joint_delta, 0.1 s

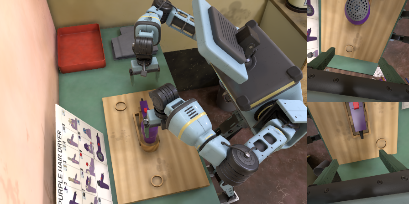R joints 144 42 -98 108 110 -94 -21, 468 -192 235, 0 -1 -100, 100 -8 0, 102. L joints 140 29 -89 97 -70 98 -25, 489 115 266, 1 -1 -100, -100 7 -1, 110. Torso joints 377. Base. Camera 711 700 1183, -20 -61 -76, -95 30 0

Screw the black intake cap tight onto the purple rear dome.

R500500500501499500501507 L500505500503500503498500 B500500500
